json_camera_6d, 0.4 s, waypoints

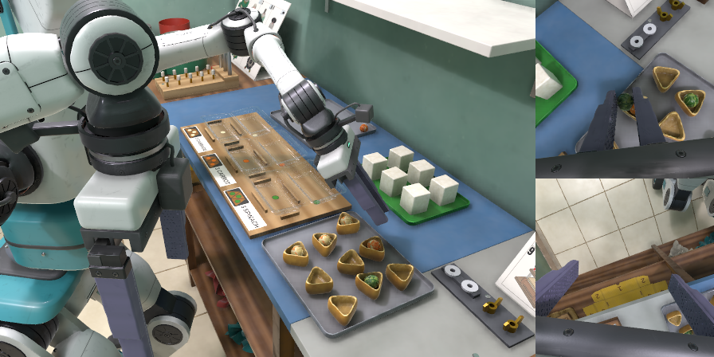R -112 120 465, 1 84 55, 9 -55 83, 128. L 212 64 843, 58 75 31, -26 53 -81, 23. Base. Camera 616, -1 -84 -55
{"right": {"position": [-0.112, 0.120, 0.465], "rotation": [-0.996, -0.038, 0.077, 0.085, -0.546, 0.834], "gripper": 0.128}, "left": {"position": [0.212, 0.064, 0.843], "rotation": [0.769, -0.389, -0.507, -0.262, 0.532, -0.805], "gripper": 0.023}, "base": [0.000, 0.000, 0.000]}

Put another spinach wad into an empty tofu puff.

{"right": {"position": [-0.113, 0.121, 0.465], "rotation": [-0.996, -0.038, 0.077, 0.085, -0.547, 0.833], "gripper": 0.128}, "left": {"position": [0.212, 0.124, 0.791], "rotation": [0.764, -0.393, -0.511, -0.265, 0.531, -0.805], "gripper": 0.022}, "base": [0.000, 0.000, 0.000]}
